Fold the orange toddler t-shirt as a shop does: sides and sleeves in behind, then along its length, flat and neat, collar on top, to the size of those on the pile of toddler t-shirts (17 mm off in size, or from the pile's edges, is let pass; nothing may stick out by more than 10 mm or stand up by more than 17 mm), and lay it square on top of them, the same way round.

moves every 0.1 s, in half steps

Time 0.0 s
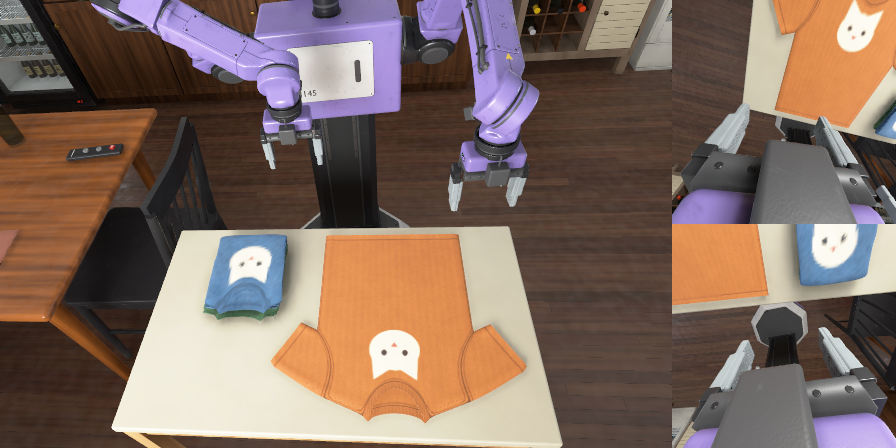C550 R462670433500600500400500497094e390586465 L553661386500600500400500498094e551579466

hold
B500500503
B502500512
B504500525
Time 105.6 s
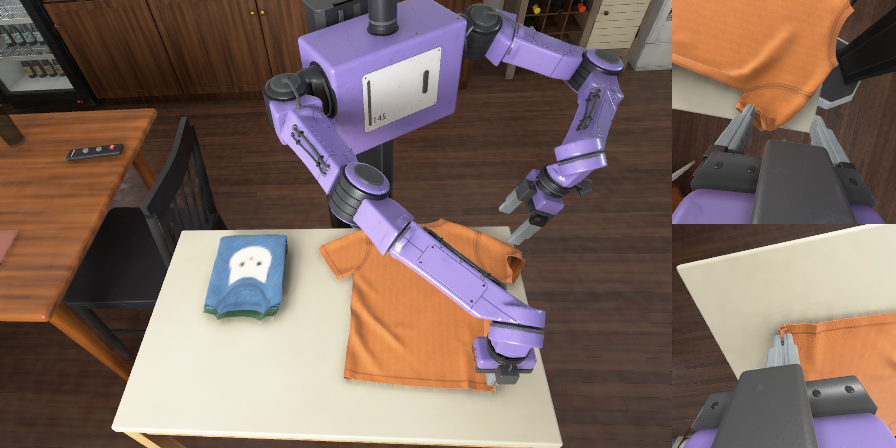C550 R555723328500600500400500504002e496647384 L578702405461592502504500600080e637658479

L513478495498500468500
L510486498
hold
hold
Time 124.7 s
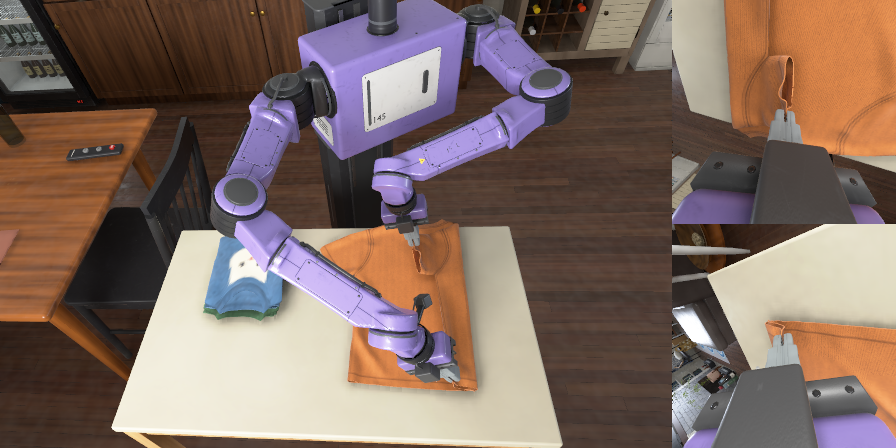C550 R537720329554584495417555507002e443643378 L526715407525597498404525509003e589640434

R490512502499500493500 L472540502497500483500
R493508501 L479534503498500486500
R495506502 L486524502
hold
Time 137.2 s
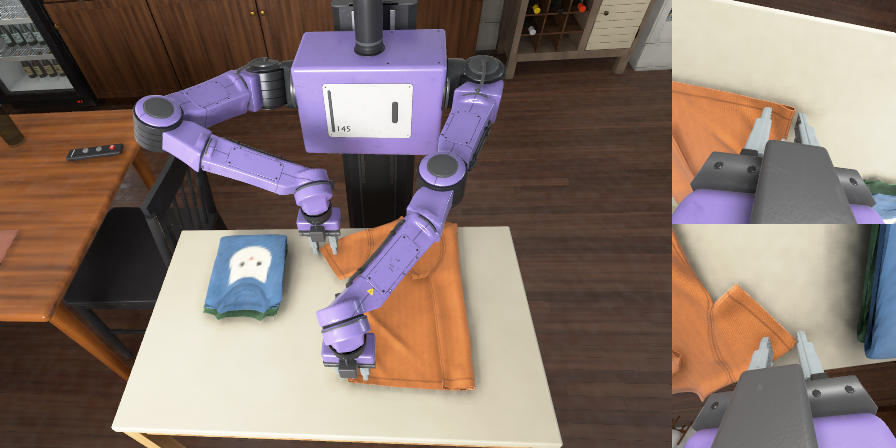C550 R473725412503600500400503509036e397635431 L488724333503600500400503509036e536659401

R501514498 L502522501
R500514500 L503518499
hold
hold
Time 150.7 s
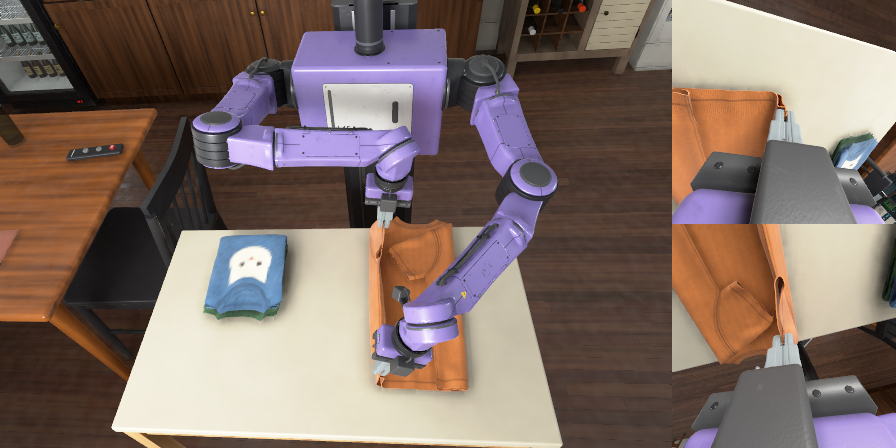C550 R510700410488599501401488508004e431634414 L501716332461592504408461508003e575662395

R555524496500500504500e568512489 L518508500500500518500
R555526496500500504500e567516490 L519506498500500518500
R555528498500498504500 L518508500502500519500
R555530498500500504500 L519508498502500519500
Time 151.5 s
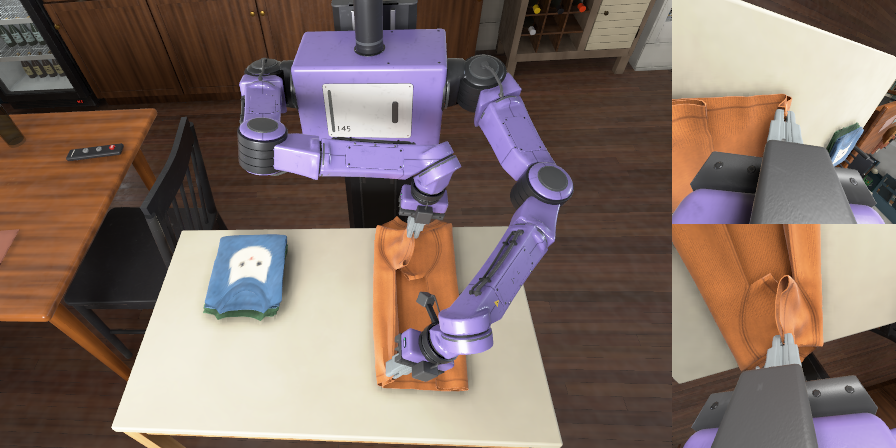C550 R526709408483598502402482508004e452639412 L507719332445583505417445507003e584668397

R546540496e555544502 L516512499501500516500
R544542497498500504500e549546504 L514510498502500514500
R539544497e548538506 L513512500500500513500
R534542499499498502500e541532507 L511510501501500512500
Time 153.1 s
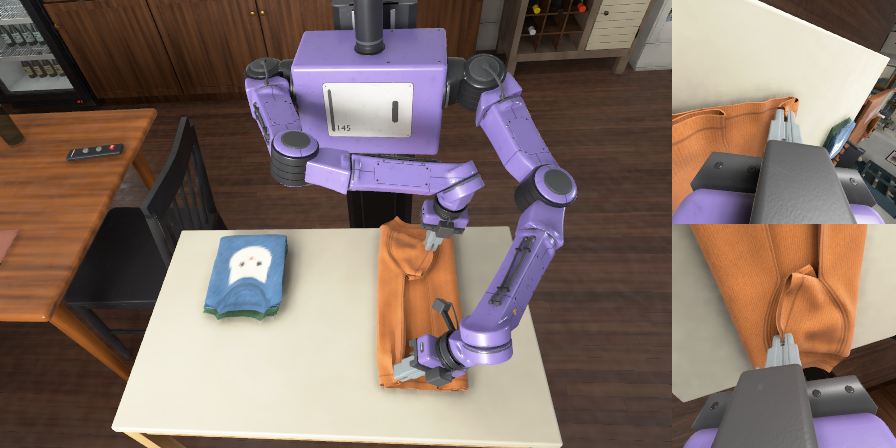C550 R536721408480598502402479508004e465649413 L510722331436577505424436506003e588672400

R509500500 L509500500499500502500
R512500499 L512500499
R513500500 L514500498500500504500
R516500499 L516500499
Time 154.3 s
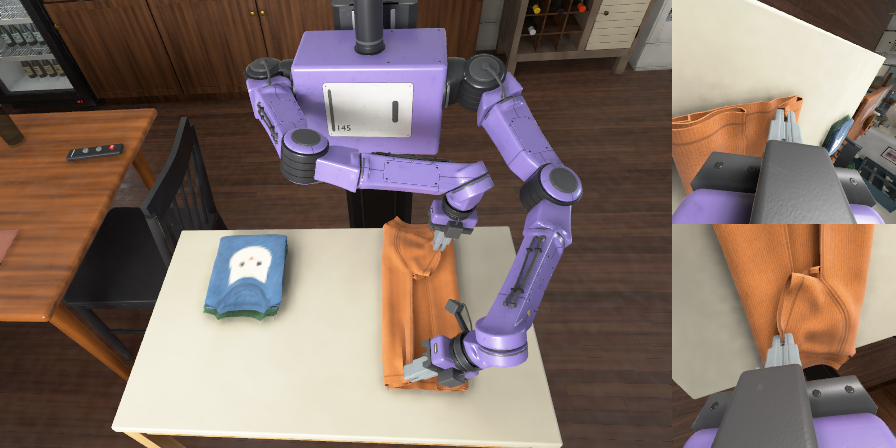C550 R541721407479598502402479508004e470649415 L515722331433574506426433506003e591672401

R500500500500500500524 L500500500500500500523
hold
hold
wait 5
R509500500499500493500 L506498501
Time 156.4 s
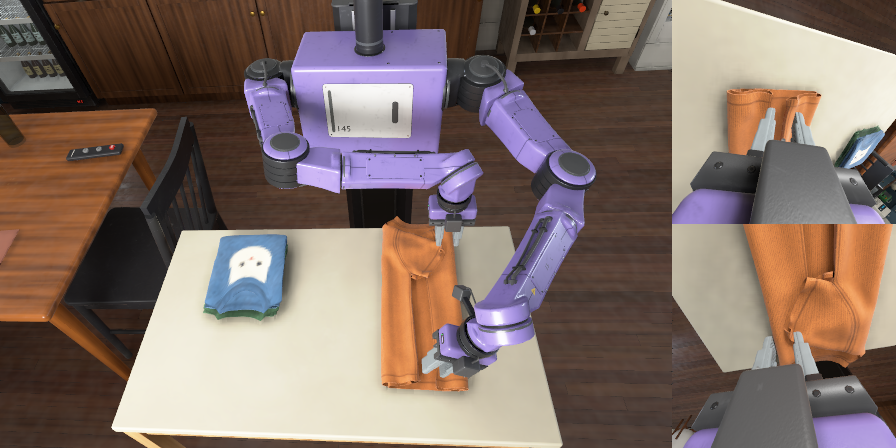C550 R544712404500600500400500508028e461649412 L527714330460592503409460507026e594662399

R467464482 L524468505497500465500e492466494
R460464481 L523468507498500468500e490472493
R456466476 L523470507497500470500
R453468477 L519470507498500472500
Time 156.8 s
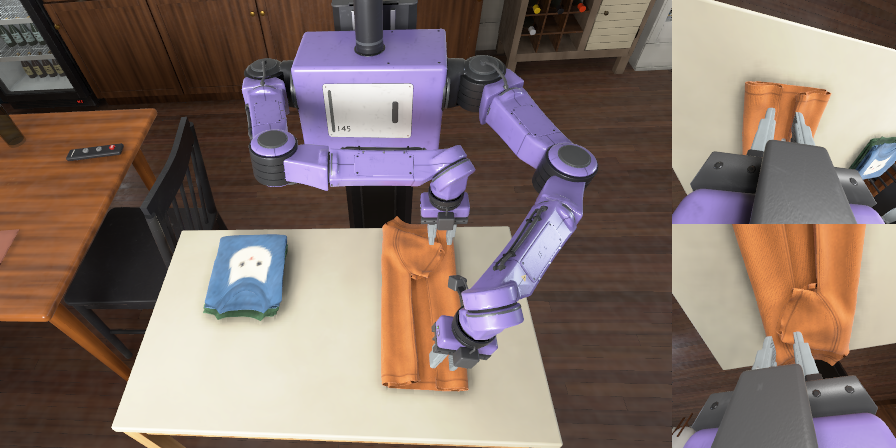C550 R539707401500600500400500508028e455646411 L530709331477597502403477508026e592657398

R453472477 L516474508497500474500
R459476480e459490498 L514478507500500478500
R466480483e472496498 L512484508500500482500
R478488490
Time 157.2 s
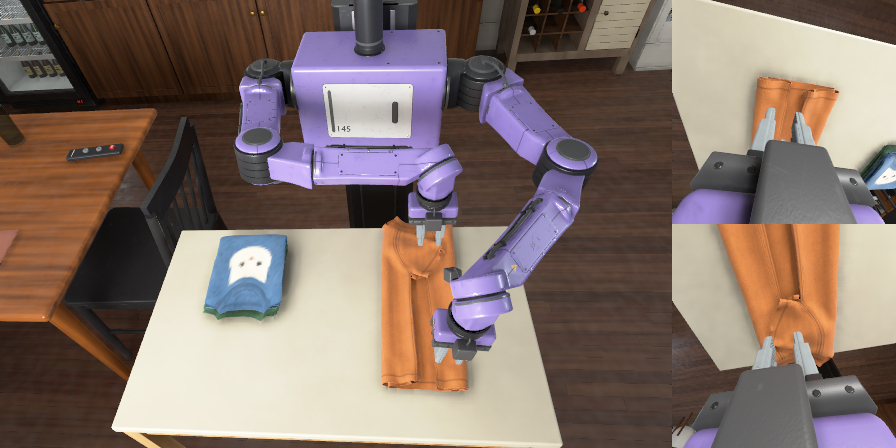C550 R532703398500600500400500508028e449644411 L533705332489599501401489508026e591653397

R487494494 L504494502
hold
L500498500
hold
hold
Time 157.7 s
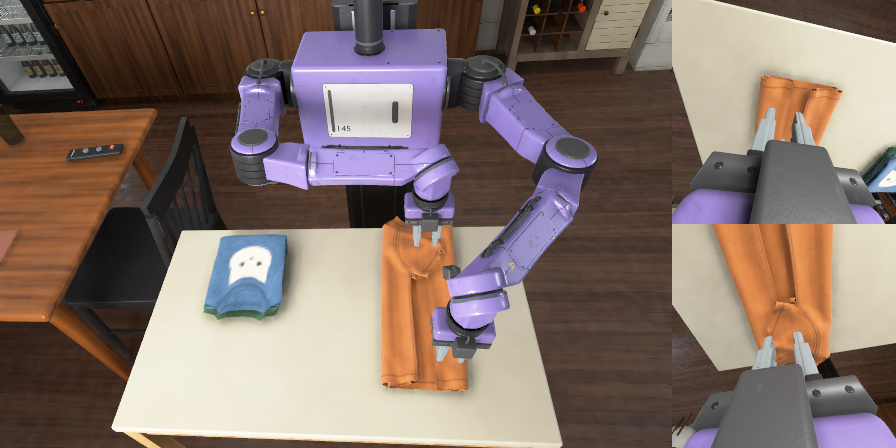C550 R531702397500600500400500508028e448644411 L533704332491600501401491508026e591652397

hold
B500500501
B504500511
B510500529
R503500499 L503502499 B517501547
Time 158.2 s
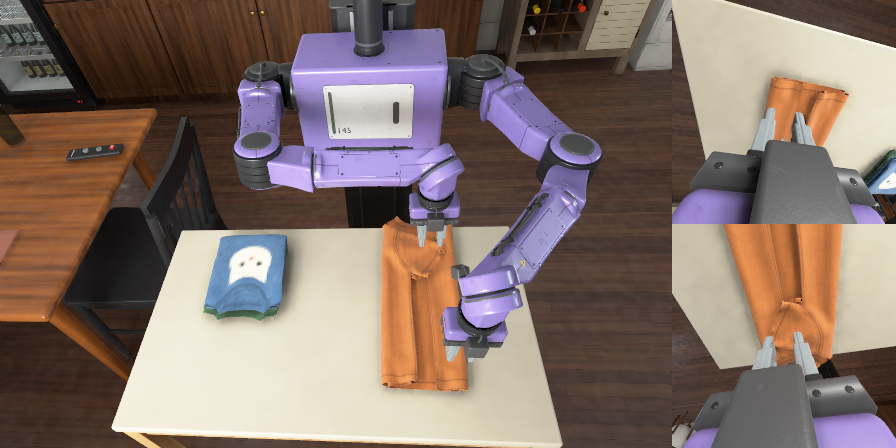C550 R535702396500600500400500503028e450644407 L540704332492600500400492503026e593652398

L506504496 B520501555
L507502499 B519501552
B514501538
L496496505 B507500520
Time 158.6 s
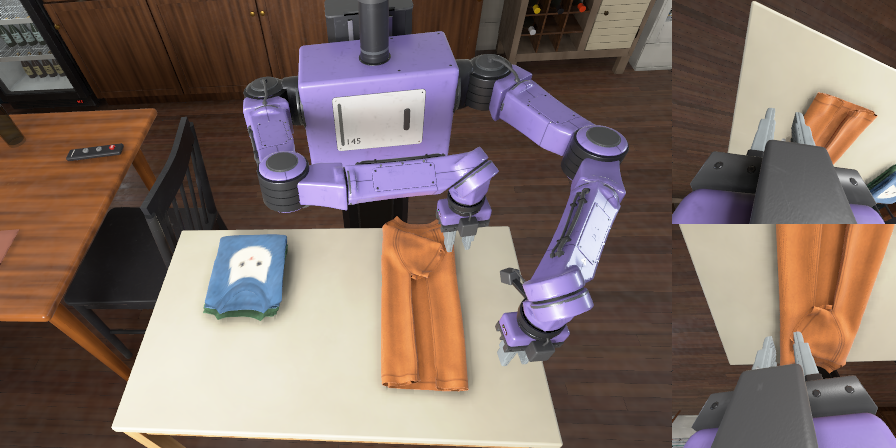C550 R548702393500600500401500490028e463644393 L562705330491600500401491490026e606652404

hold
R495500502 L493498501
R497500501
hold
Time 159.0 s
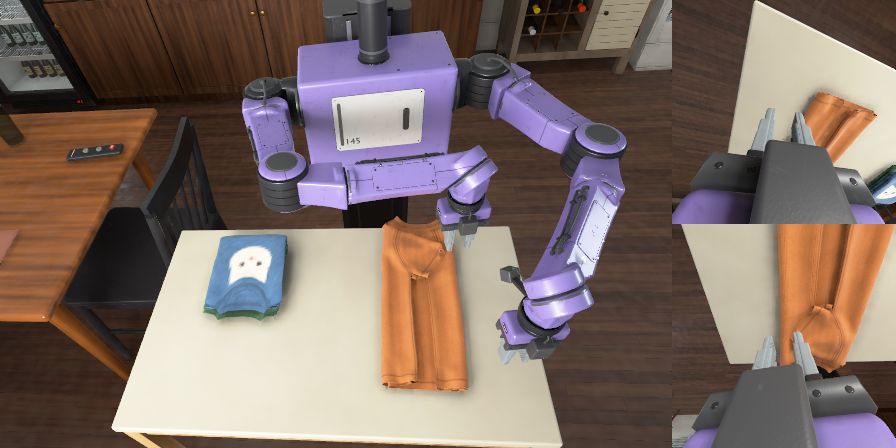C550 R547702393500600500401500489028e463644392 L561704330491600499401491490026e606652404

hold
hold
hold
R488500492500498500516 L497500501500506500518
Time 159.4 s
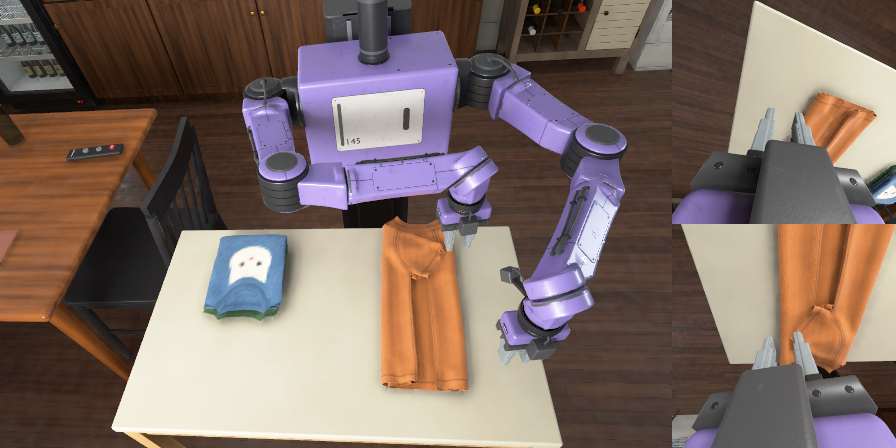C550 R547702393500600500401500490028e463644392 L561704330491600499401491490026e606652404

R477500482500496500500 L496500498499514497500
R460500467500492500500 L492500498499524497500
R448500457500488500500e449512491 L488498497498534495500
R436500449500486500500e440512491 L486498497498540495500
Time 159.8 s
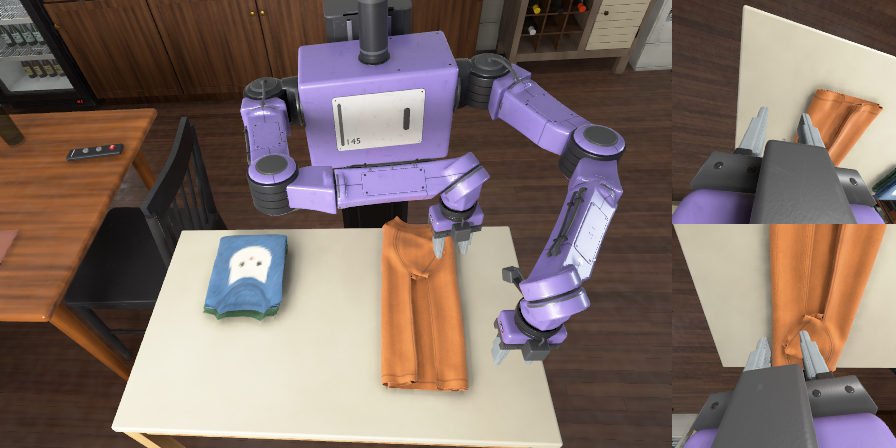C550 R542702389500600500401500485044e459644391 L560704330493600500400493502044e605652404

R432500443500484500500e435516493 L484500497498544495500
R431500440500480500500e438516494 L484500497498546495500
R431500440500478500500e442518496 L483500498498548495500
R434498439500476500500e443516499 L483498498498548495500
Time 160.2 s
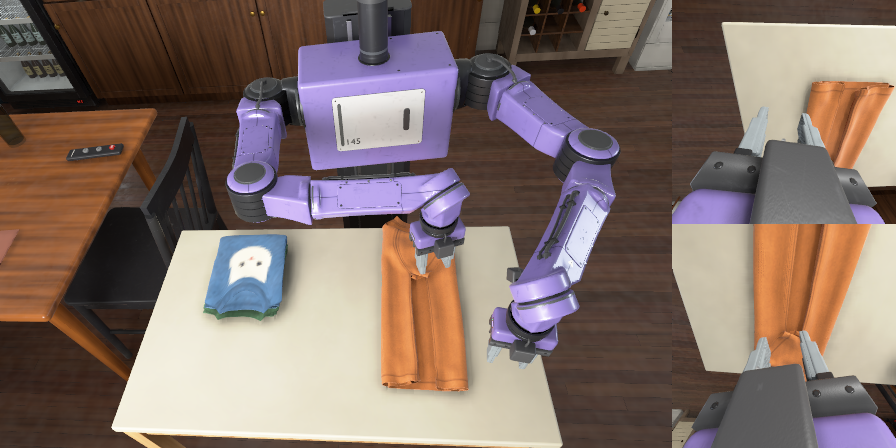C550 R531702379501600500403501475044e449647390 L558704329496600500404496526044e602652402

R438500441499476502500e451514501 L481500498498548495500
R442500441499474502500e457518501 L481500498498548495500
R447500441499474502500 L481500498498548495500
R449500440500472500500 L481498498499546497500
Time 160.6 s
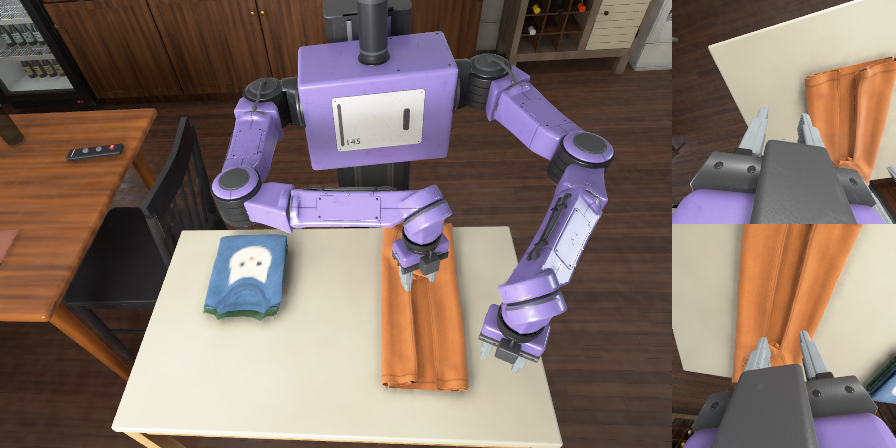C550 R523702370500600500407500462044e441650390 L555704329498600500413498550044e599653401

R453500441500472500500 L479500498499546497500
R459500442500470500500 L479500498499546497500e481512493
R465500443500468500500e486516502 L479500498499546497500
R472500444500468500500e495522502 L479500498499546497500
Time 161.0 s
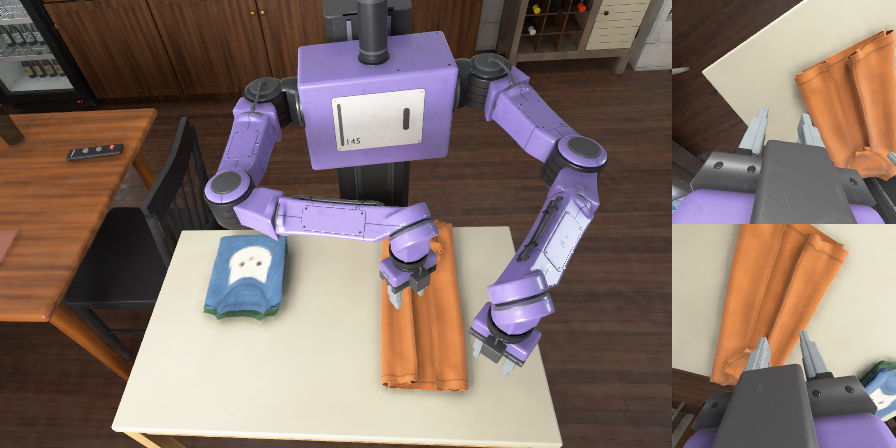C550 R516702362500600500415501448044e438652390 L552704329500600500428500570044e596654400

R475502446500466500500 L479500498498544499500
R478502445499466502500 L479502498500544500500
R482508447497464501500 L476506499500544500500
R482512447497462501500 L476508499500544500500
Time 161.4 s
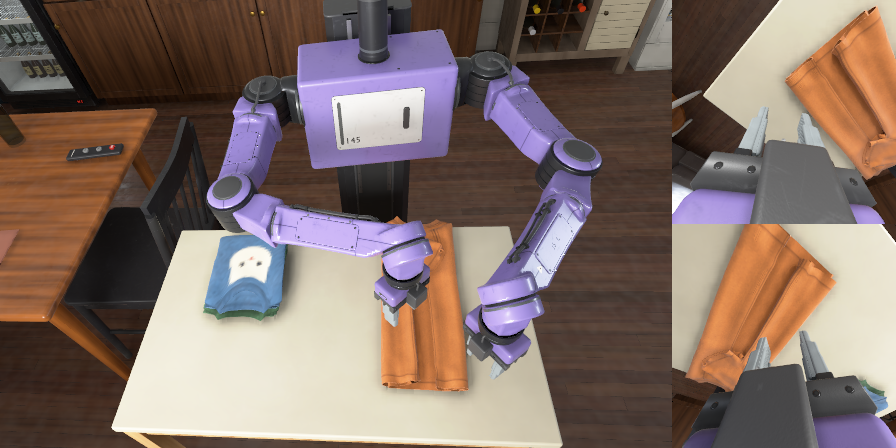C550 R513702353500600500426500433044e438654390 L548705328500600500446500584044e594655399

R484514446498458499500e511526501 L476510499500544500500
R483516447500456500500e515528501 L475512501500544500500
R485520448500454500500 L473514500498544499500
R487522449500452500500 L473518500498542499500
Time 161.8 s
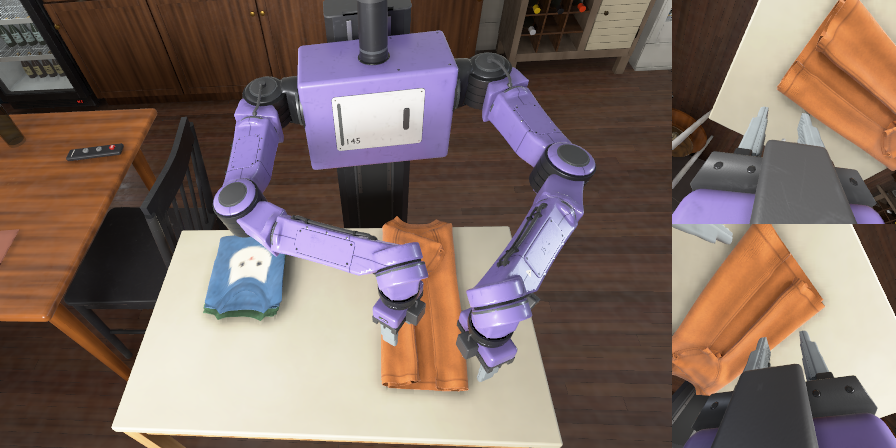C550 R511705345500600501443501418044e440658390 L545707328500600500467500595044e591657398

R490526448498452499500 L473520500500542500500
R490526448498450499500 L473522500500542500500e478522496
R491528449498448499500 L473522500500542500500
R492528452499448502500e534520503 L473522500500540500500
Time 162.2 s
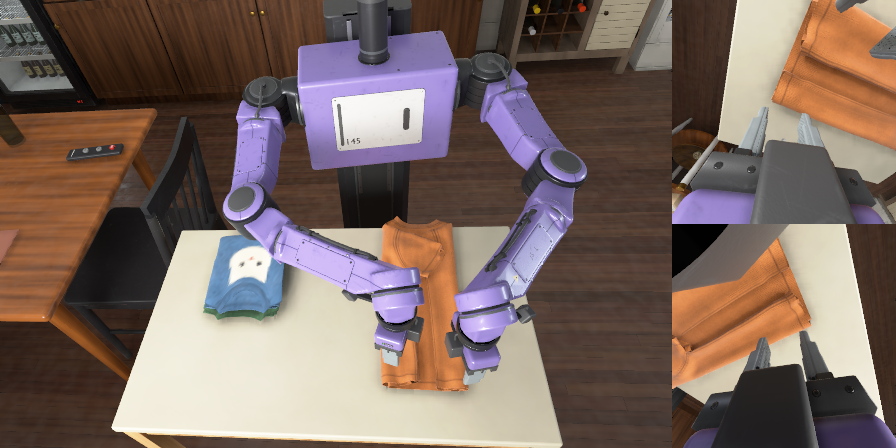C550 R509709337501600501467501406044e444661391 L540710328500600500489500599044e588659398

R497526456499450502500e538518503 L475520501500536500500
R498524463499458502500 L479518501500532500500
R501518471498466499500 L482512500500524500500
R500512482498478499500 L489508499500516500500
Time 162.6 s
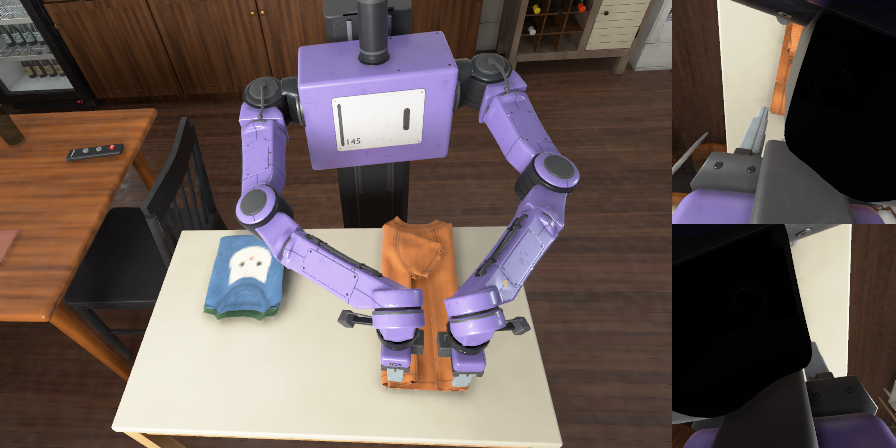C550 R509713332500600501489501401044e450663391 L537713328500600500506500600044e585661397

hold
L497502501
hold
hold
hold
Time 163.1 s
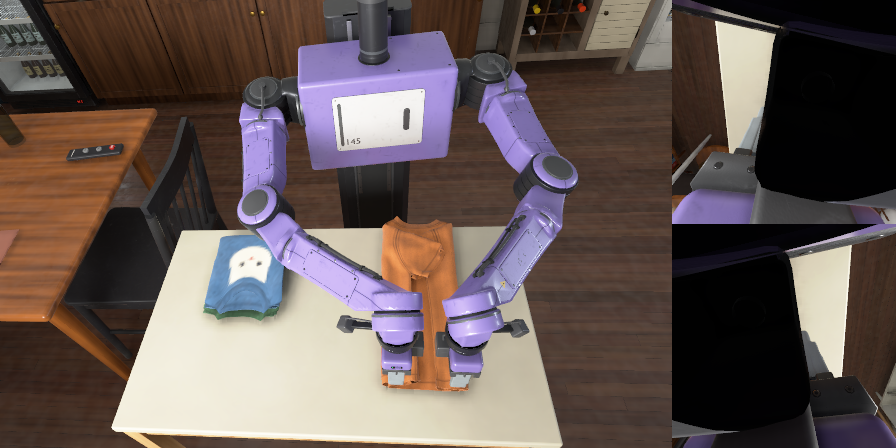C550 R509713331500600500492500400044e450664391 L537713328500600500508500600044e585662397

R501506498502500501496 L500506500502500501496
R499510497503500499500 L499512497
R500520496504500500500 L499520497504500500500
R500526496505500498500 L500526496507500499500
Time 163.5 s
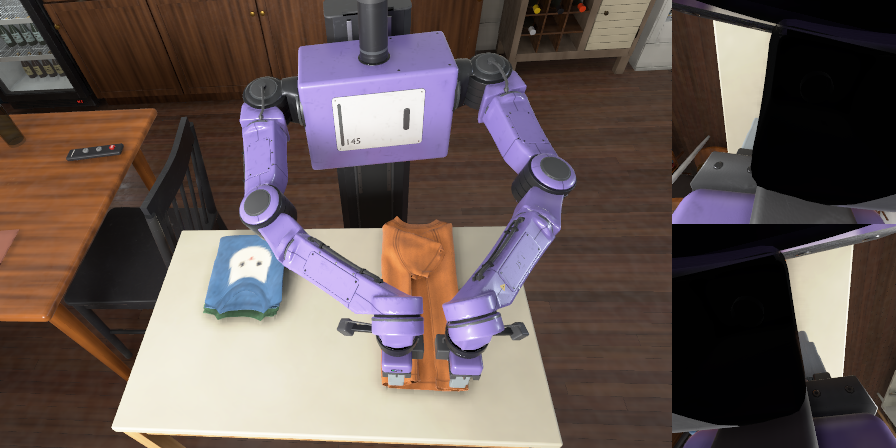C550 R509715330500600502492502400040e451664391 L537715328500600502508499600040e584662397

R500532496507500499500 L500532496507500499500
R499536497 L500534496507500499500
R499538497504500500500 L499538497
R501538498504500500500 L501538498503500499500
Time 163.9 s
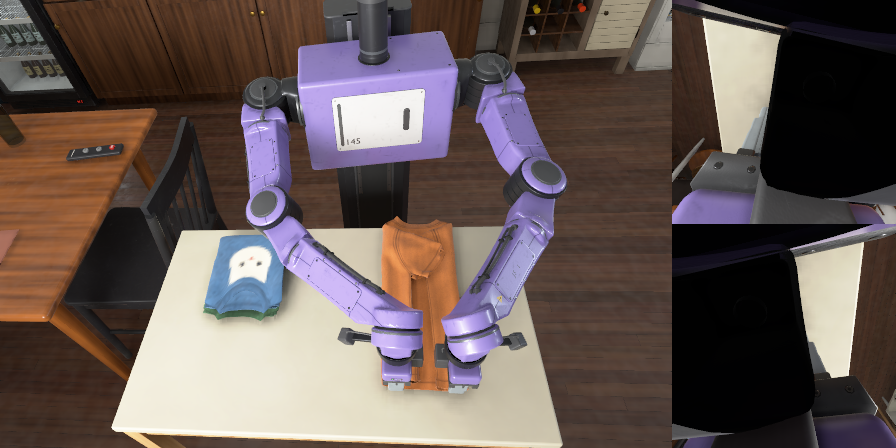C550 R509720330501600505492505400040e454665391 L537720327500600505508495600040e580663397

R499536497 L500538500
R500534500 L500534500
R500530500 L500530500
R500524500e506516505 L500524500500500500500
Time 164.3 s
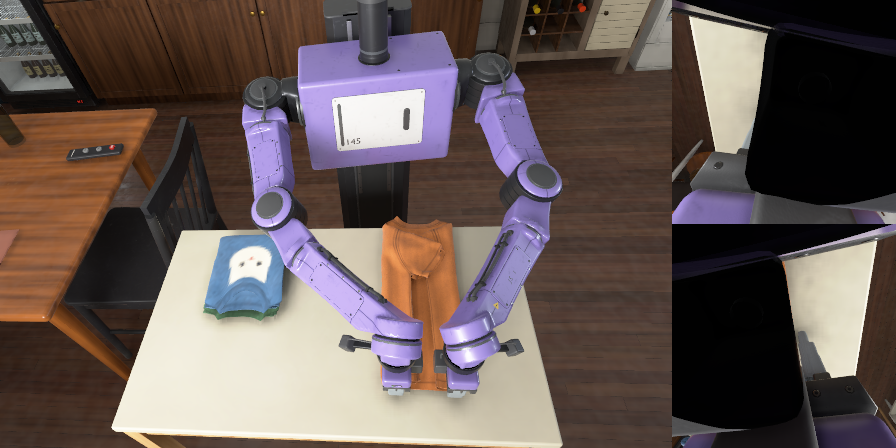C550 R509726330500600506492506401040e456666392 L537726327501600506508494600040e578665397

R500516500
hold
hold
hold
hold
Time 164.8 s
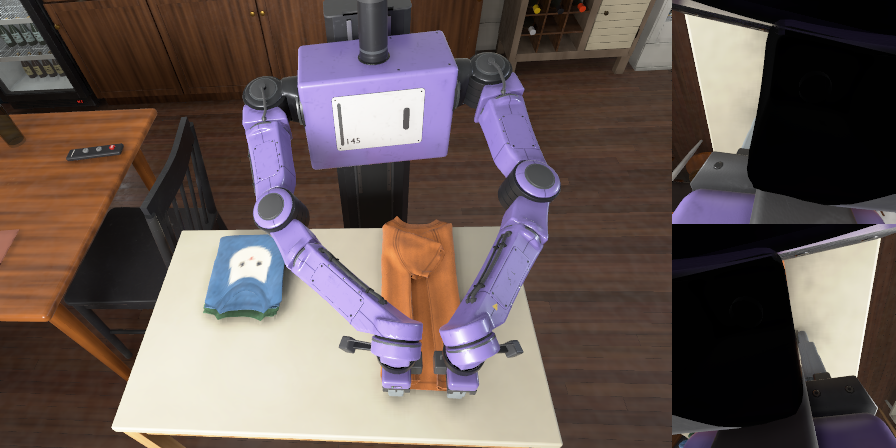C550 R509726330501600506492506401040e457668392 L537726328501600506508494600040e578666397

R499504506500500500488 L500504504500500500490e505510503
R501506512 L501504512500500500490
L501506512500500500490
L501506507
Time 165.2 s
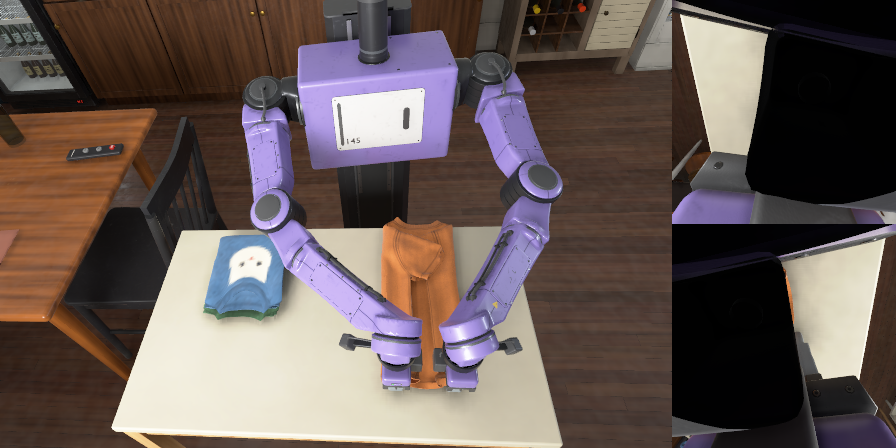C550 R509726331501600506492506400028e455668392 L537726329501600506508494600025e579667397

R500506504 L501506503500500500503
hold
hold
hold
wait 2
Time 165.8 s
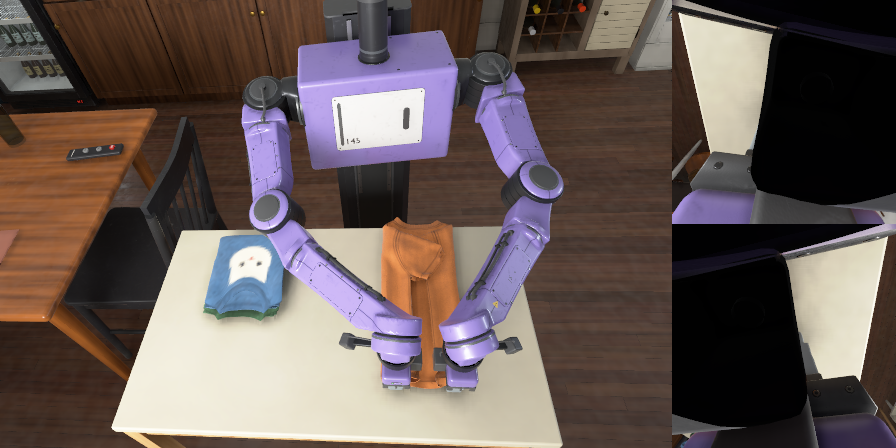C550 R509726331501600506492506400028e455669392 L537726329500600506508494600028e580667397

R499506506500500500490 L501506507502500501490
R499506511500500500490 L501504512502500501490
R499506511500500500497 L501506512500500500490
L501506507500500500497
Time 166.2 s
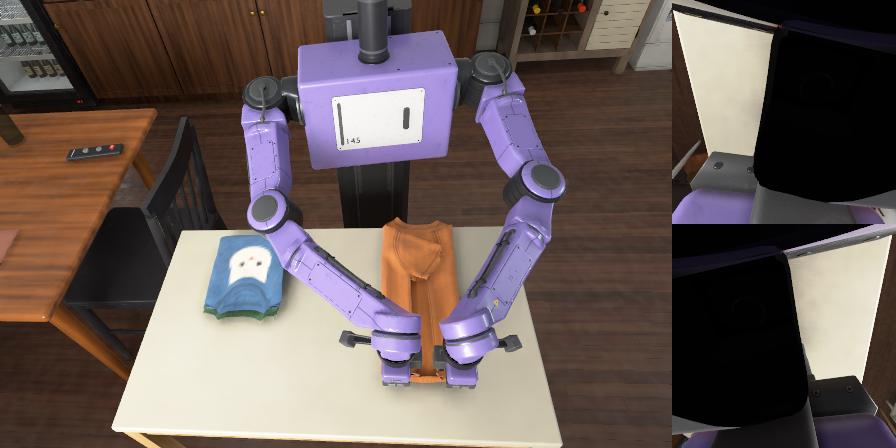C550 R509726332501600506492506400016e453669392 L537726330500600506508494600016e581667398

hold
hold
hold
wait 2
R499506506499500502492 L502504505500500500492
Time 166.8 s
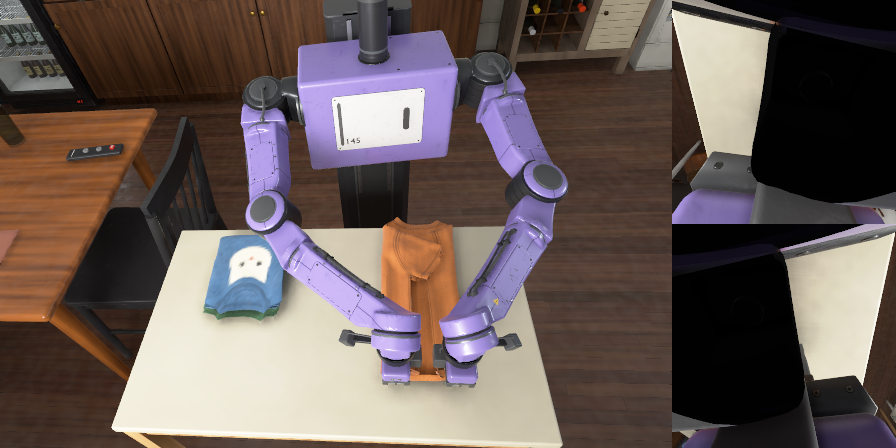C550 R509726333501600506492506400016e453669392 L537726331500600506508494600015e582667398

R501504512499500502492 L502504510498500499492
R501504512499500502492 L502504510
hold
hold
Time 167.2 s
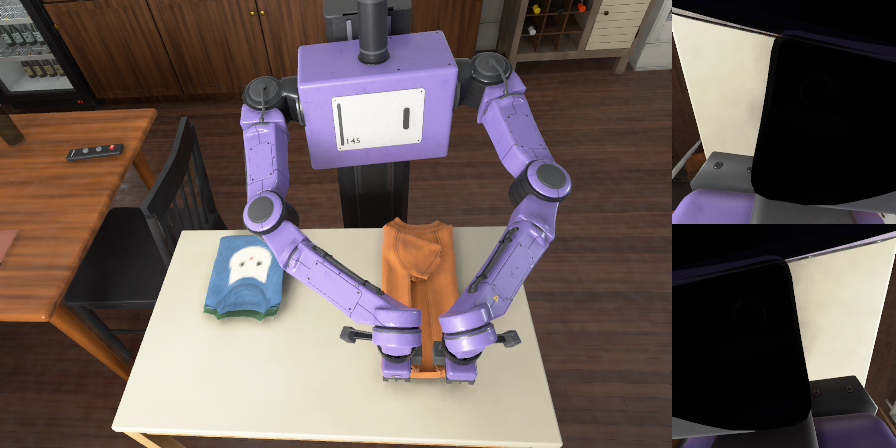C550 R509726334501600505492505400007e451669392 L537726332500600505508495600007e584667398

L501506503
hold
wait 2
R499502502497500501500 L501502503497500501500
R500498504493500501500 L502498505495500502500
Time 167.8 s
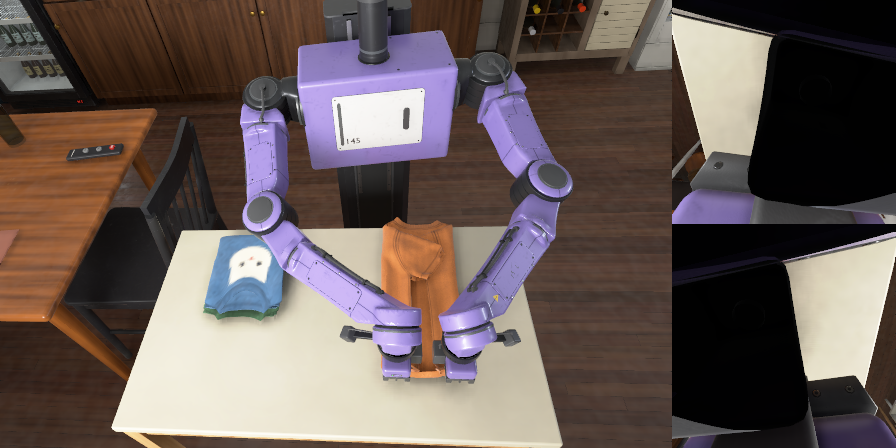C550 R509726334500600505492505400007e451670392 L537726332500600504508496600007e584667398

R500496509491500500500 L503496508493500501500
R500496513491500500500 L503494512493500501500
R500496518 L502496519
R501496521 L502496523
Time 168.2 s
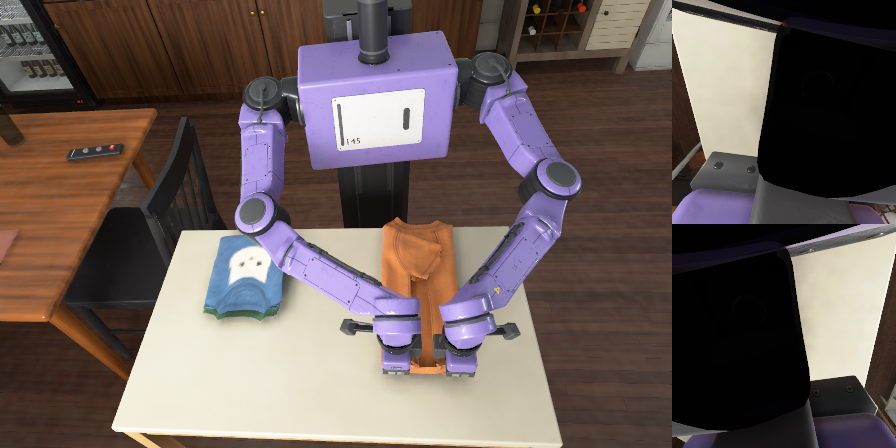C550 R509725336500600500492500400006e447670392 L537725334500600501508499600006e589667399

R502498523 L501498525498500499500
R501498525e485510504 L502498523e522508509
R502500523500500500495 L501500521
R501500521 L502500519
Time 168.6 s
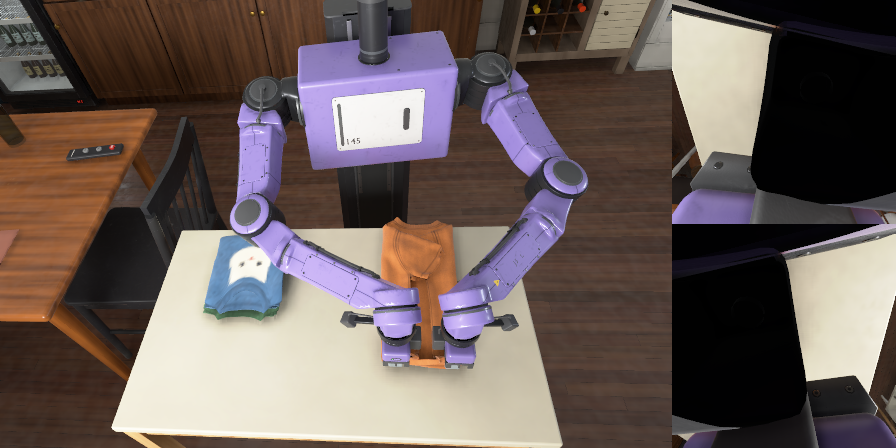C550 R510725340500600500492500400004e444671393 L537725337500600500508500600006e592668401

hold
hold
hold
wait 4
R499494502 L499494502
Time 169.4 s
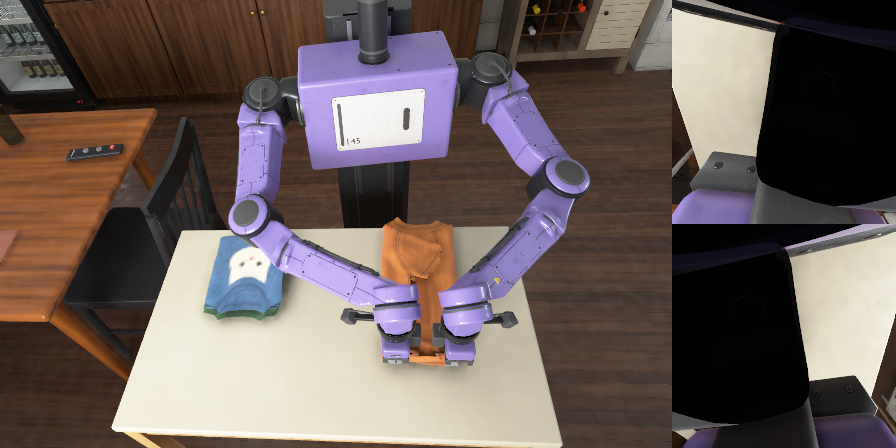C550 R510725341500600500492500400004e443672393 L538725339500600500508500600006e594668401

R500486504497500501500 L500486504497500501500
R501474507495500502500 L500474509495500502500
R501468512493500501500 L501466512493500501500
R501464516490500502500 L501462516491500500500
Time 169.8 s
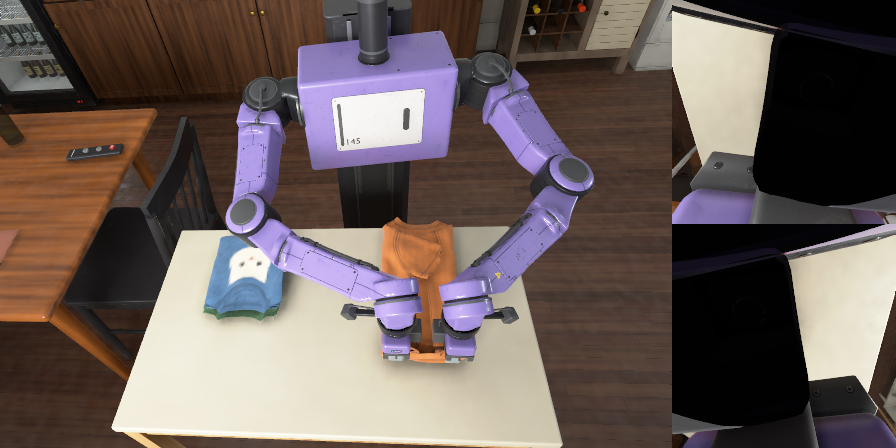C550 R510722342500600498492498400004e442670393 L538722339500600498508502600006e596667402

R501464521488500501500 L501462521488500501500
R501464525488500501500e476490499 L501464525487500500500e536492513
R502464528487500500500 L503466530487500500500
R504468533487500500500 L504468533487500500500
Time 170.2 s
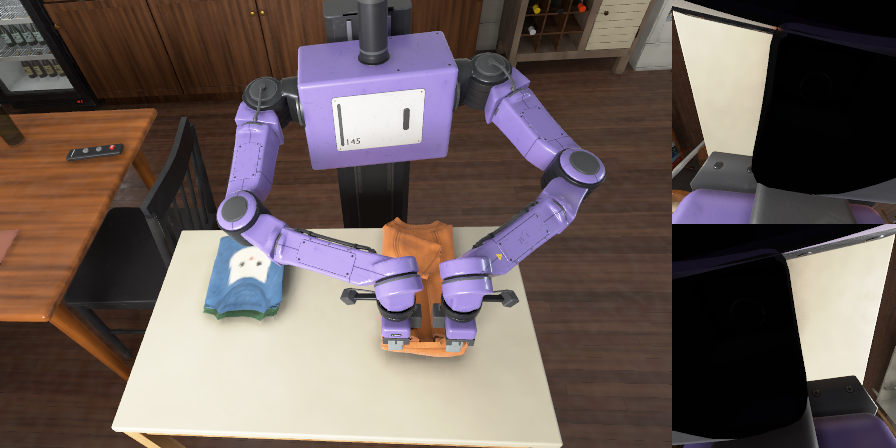C550 R510717345500600492492492401004e438668392 L538717343499600491508509599006e601665403

R502470537486500502500 L505470536486500502500
R503474539486500502500 L503474539486500502500
R503478539486500502500e479492503 L502478541486500502500
R502484537488500501500e483496503 L502484537488500501500
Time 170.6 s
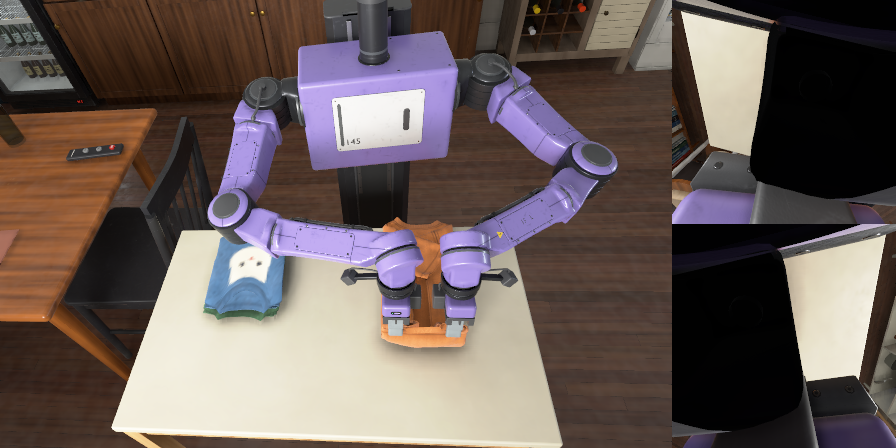C550 R510712351499599484492484402004e434666393 L538712349499599483508517598006e607664406

R503488530491500500500 L501490530491500500500
R499494520 L501494521
hold
hold
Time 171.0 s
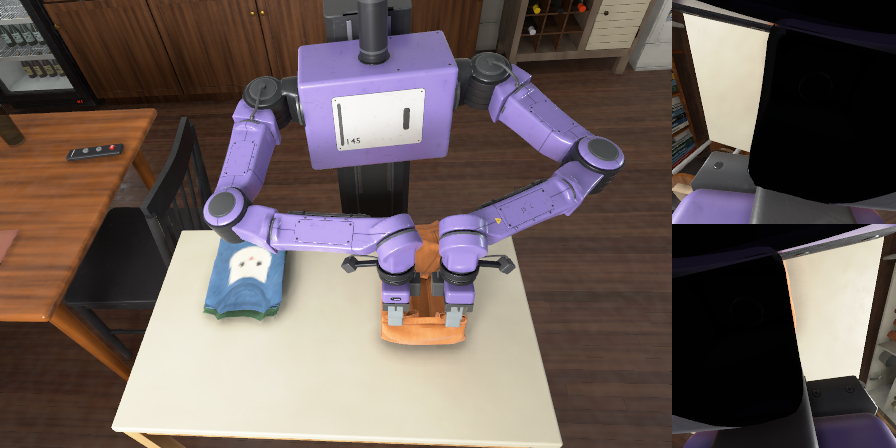C550 R511711354499598480492480402004e432666393 L539711352498598479508521598006e610663408

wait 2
R502498501
R502490501e503492499 L500492500e499500502
R500476500e503478499 L500478500e499486502
R500458500497500501500e500458500 L500458500e499466502
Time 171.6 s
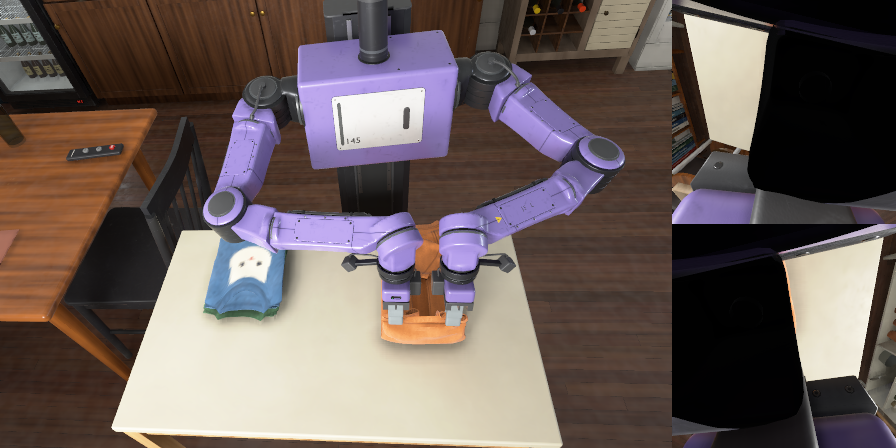C550 R511710355499598480492480402004e432665393 L539710352499598480508520598006e610663408

R500440500e501442498 L500440500e500444500
R500428500e501432498 L500428500e501434498
R500430500500500500500e501434498 L500430500e503434499
R500436500e501438498 L500436500e502440501
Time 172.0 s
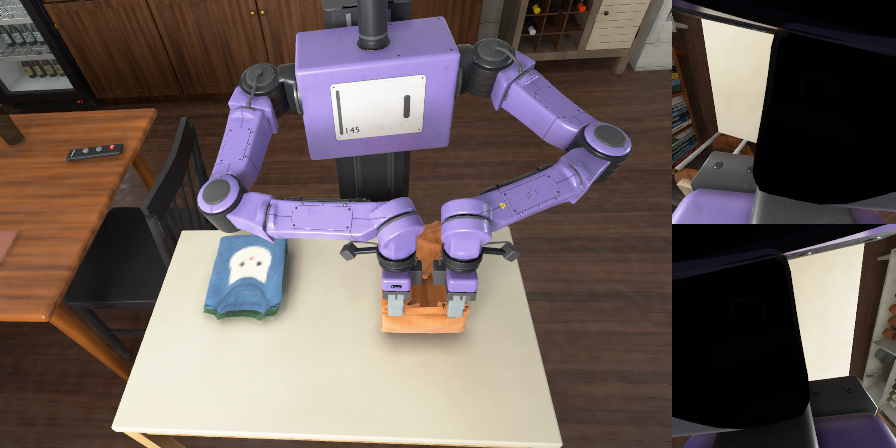C550 R511700355499598479492479403004e432656393 L539700352498598480508520598006e610654408

R500442500e500442500 L500442500e502442501
R500442500e500442500 L500442500e502442501
R499444502e500444500 L500444500e502442501
R499448502e500446500 L500446500e502446501
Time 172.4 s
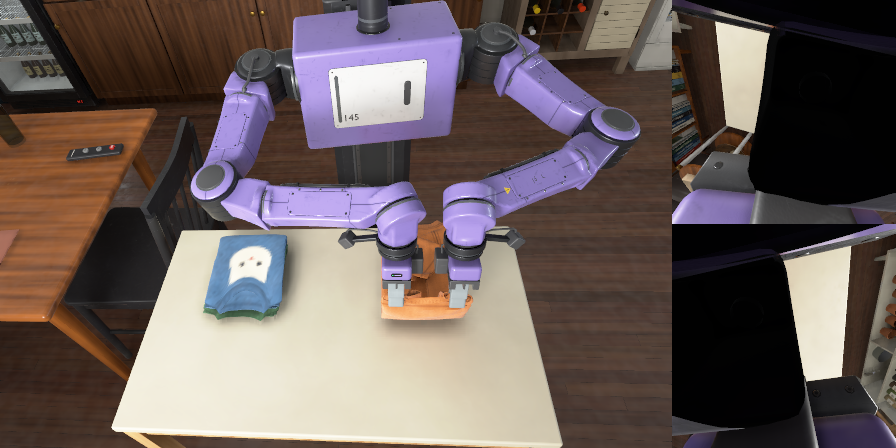C550 R511691355499598480492480402004e432647393 L539691352498598480508520598006e610645408

R500458500e501454503 L500458500e501454503
R500474500 L500474500
hold
hold
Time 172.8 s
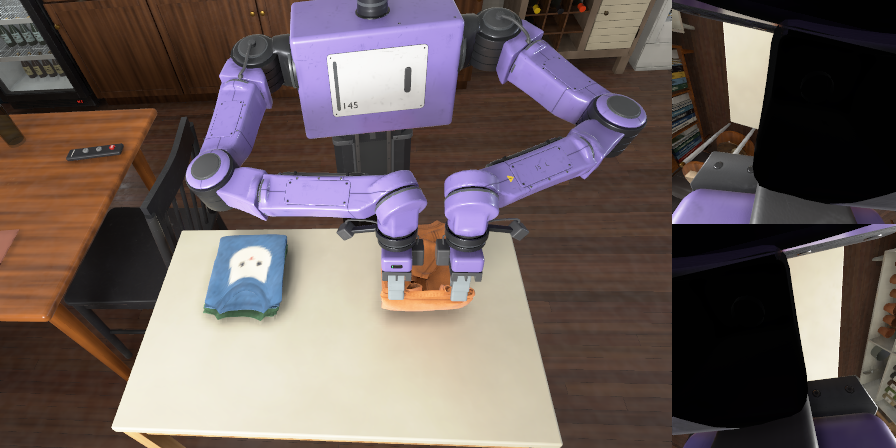C550 R511686355499598480492480402004e432641393 L539686352499598480508520598006e610639408

hold
R500498500
B495500499
B482500498
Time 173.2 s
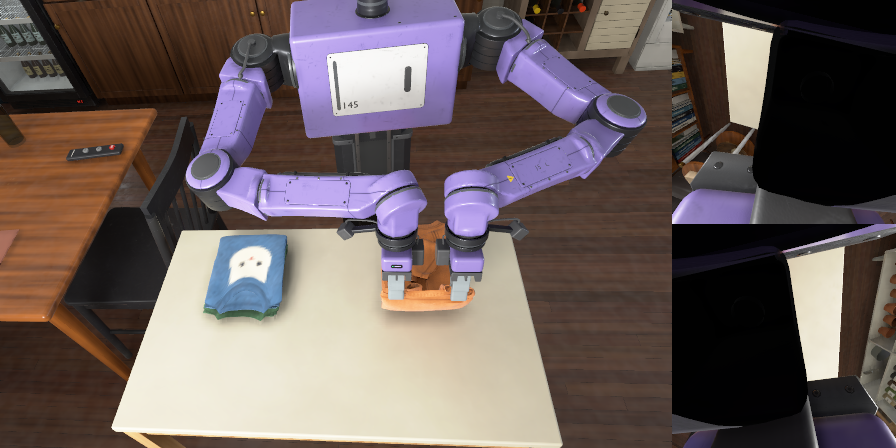C550 R511686355499598480492480402004e432641393 L539687353499598480508520598006e610639409

B466500496
B453500493
B448501491
B450501491
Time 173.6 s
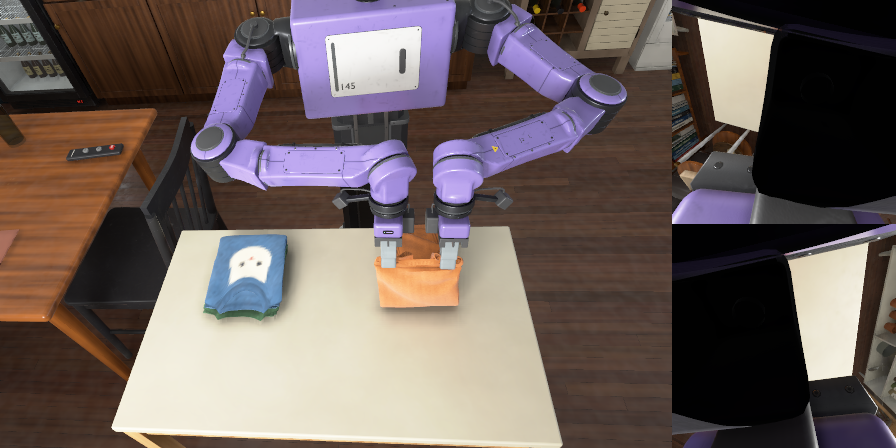C550 R508686375498598479491479403004e431641411 L536686373498598479509521597006e609639425

L499500497 B460501494
B475500498
hold
hold
